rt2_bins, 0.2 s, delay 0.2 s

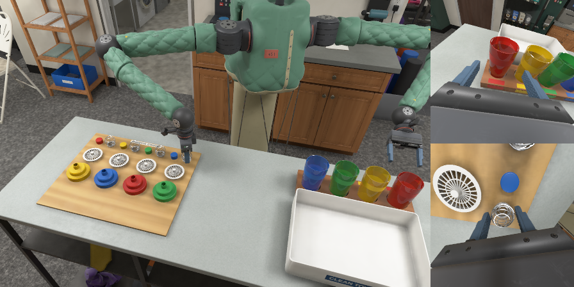R 476 -499 36, 0 0 -100, -100 1 0, 53. L 766 317 153, 85 -39 -34, -42 -91 0, 92. Base. Camera 1441 -554 987, -73 14 -67, 18 98 1

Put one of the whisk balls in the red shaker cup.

0 128 128 136 128 128 128 155 128 128 128 128 128 128 42 128 128 128
